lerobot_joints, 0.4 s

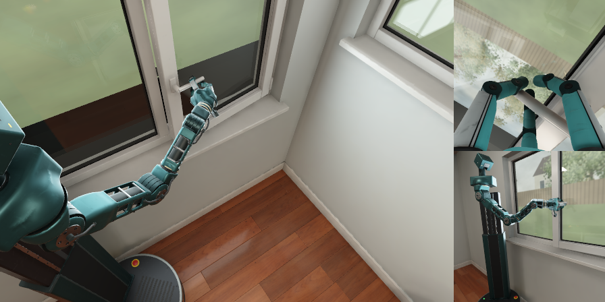R joints -65 45 81 23 -42 -110, 233 686 1332, -51 86 -7, -86 -51 3, 13, tips 0 -11 152, 14 8 152, -15 8 152. Torso joints 812. Camera 514 -181 2115, -9 58 -81, 98 20 3
{"j1.pos": -65.1, "j2.pos": 44.6, "j3.pos": 80.9, "j4.pos": 23.0, "j5.pos": -42.2, "j6.pos": -110.1, "grip.pos": 9, "thumb_x.pos": 0.0, "thumb_y.pos": -10.8, "thumb_z.pos": 152.2, "index_x.pos": 13.9, "index_y.pos": 8.0, "index_z.pos": 152.2, "middle_x.pos": -14.7, "middle_y.pos": 8.5, "middle_z.pos": 152.2, "t1.pos": 811.7}

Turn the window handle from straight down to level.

{"j1.pos": -55.7, "j2.pos": 47.8, "j3.pos": 75.0, "j4.pos": 44.8, "j5.pos": -46.5, "j6.pos": -128.1, "grip.pos": 14, "thumb_x.pos": 0.0, "thumb_y.pos": -18.8, "thumb_z.pos": 154.5, "index_x.pos": 13.4, "index_y.pos": 8.2, "index_z.pos": 152.1, "middle_x.pos": -18.2, "middle_y.pos": 11.1, "middle_z.pos": 152.2, "t1.pos": 811.8}
